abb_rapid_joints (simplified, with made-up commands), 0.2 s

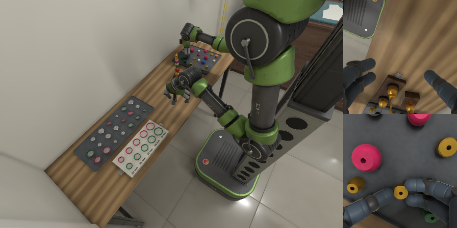R joints 4 16 76 -30 -64 -128, 611 -306 825, 1 0 -100, -66 75 0, 14, tips 0 -16 129, 12 14 131, -12 15 131. L joints -13 -25 135 -12 -69 -140, 376 144 936, 10 -25 -96, 93 37 0, 71, tips 0 45 145, 12 -43 146, -12 -43 147. Torso joints 683. Base. Camera 29 603 1629, 38 -42 -82, -82 -57 -8
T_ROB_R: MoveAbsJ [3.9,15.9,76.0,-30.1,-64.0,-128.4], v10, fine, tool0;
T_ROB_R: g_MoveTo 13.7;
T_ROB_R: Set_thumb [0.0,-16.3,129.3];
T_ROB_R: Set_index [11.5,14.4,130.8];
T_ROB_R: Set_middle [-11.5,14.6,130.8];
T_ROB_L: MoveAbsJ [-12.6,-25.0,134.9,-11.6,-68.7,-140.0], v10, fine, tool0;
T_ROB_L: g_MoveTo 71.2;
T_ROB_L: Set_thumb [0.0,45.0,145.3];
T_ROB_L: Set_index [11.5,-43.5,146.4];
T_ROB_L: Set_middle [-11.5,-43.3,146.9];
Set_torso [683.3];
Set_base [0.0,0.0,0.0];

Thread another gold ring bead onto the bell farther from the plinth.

T_ROB_R: MoveAbsJ [3.9,15.9,75.7,-30.0,-64.0,-128.3], v10, fine, tool0;
T_ROB_R: g_MoveTo 10.7;
T_ROB_R: Set_thumb [0.0,-15.9,129.4];
T_ROB_R: Set_index [11.5,13.0,130.4];
T_ROB_R: Set_middle [-11.5,11.6,130.4];
T_ROB_L: g_MoveTo 71.7;
T_ROB_L: Set_thumb [0.0,44.6,145.2];
T_ROB_L: Set_index [11.5,-43.2,146.4];
T_ROB_L: Set_middle [-11.5,-43.2,146.8];
